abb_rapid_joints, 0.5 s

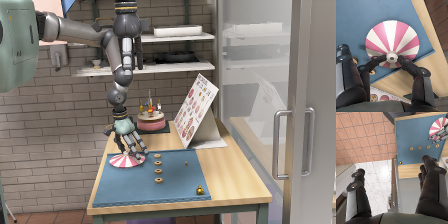R joints 138 30 -119 112 -72 36 77, 475 -153 443, 0 0 -100, 0 100 0, 126, tips 0 -75 145, 23 74 147, 0 74 147, -23 74 147. L joints 76 43 -113 114 -66 -29 117, 400 222 55, 8 8 -99, -73 68 0, 22, tips 0 21 144, 23 -94 136, 0 -19 146, -23 -92 138. Torso joints 872. Base. Camera 570 -1144 591, 0 96 -27, 100 -1 -4
T_ROB_R: MoveAbsJ [138.1,30.1,-119.2,112.4,-72.2,36.5,77.3], vmax, fine, tool0;
T_ROB_R: g_MoveTo 126.1;
T_ROB_R: Set_thumb [0.0,-75.3,145.1];
T_ROB_R: Set_index [23.0,73.7,146.7];
T_ROB_R: Set_middle [0.0,73.6,146.7];
T_ROB_R: Set_ring [-23.0,73.6,146.7];
T_ROB_L: MoveAbsJ [75.7,42.9,-113.0,114.4,-66.5,-28.5,116.6], vmax, fine, tool0;
T_ROB_L: g_MoveTo 21.7;
T_ROB_L: Set_thumb [0.0,20.8,144.3];
T_ROB_L: Set_index [23.0,-94.4,136.1];
T_ROB_L: Set_middle [0.0,-18.7,145.7];
T_ROB_L: Set_ring [-23.0,-92.0,137.6];
Set_torso [871.7];
Set_base [0.0,0.0,0.0];

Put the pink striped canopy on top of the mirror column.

T_ROB_R: MoveAbsJ [138.2,30.0,-119.2,112.4,-72.3,36.5,77.3], vmax, fine, tool0;
T_ROB_L: MoveAbsJ [81.6,47.1,-112.1,120.0,-70.8,-24.5,118.5], vmax, fine, tool0;
T_ROB_L: g_MoveTo 7.3;
T_ROB_L: Set_thumb [0.0,11.3,141.2];
T_ROB_L: Set_index [23.0,-86.0,141.7];
T_ROB_L: Set_middle [0.0,-3.6,140.7];
T_ROB_L: Set_ring [-23.0,-81.2,143.7];
Set_base [0.0,0.1,0.0];
